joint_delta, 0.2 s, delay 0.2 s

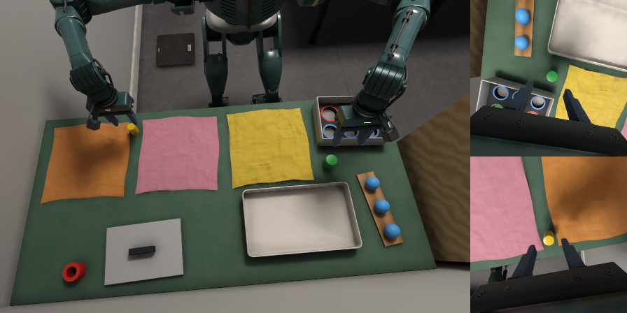R joints 106 72 -99 95 -84 95 -157, 447 -418 84, 2 0 -100, 0 -100 0, 50. L joints -66 147 72 70 103 -84 35, 599 229 151, 20 1 -98, 0 -100 -1, 60. Torso joints 254. Base. Camera 857 -93 798, -34 1 -94, 8 100 -1

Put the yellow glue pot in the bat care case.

R496501499503499496502500
